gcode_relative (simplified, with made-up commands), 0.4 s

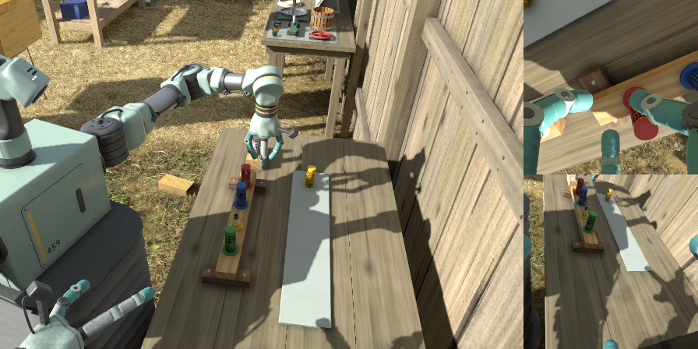R 362 -162 280, 15 92 -35, 97 -20 -12, 142, tips 0 -82 147, 71 41 147, -71 41 147. L 331 531 144, 0 0 -100, 36 -93 0, 39, tips 0 28 146, 23 -13 146, -24 -14 147. Base. Camera 711 -477 877, -29 75 -59, 92 38 4

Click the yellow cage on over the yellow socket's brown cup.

T1 G91 G1 X0.6 Y0.6 Z-0.1
T2 G91 G1 X72.8 Y65.1 Z-8.6 A-0.3 B-0.2 C0.0 S39.2
